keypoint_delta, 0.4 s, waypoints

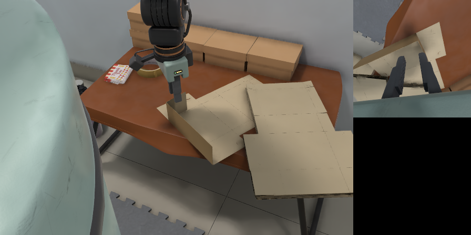R -30 502 637, 4 100 4, -34 -2 94, 24. Camera 579, -4 66 75, 100 6 0

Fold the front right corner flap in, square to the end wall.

R529490440460503460543497539
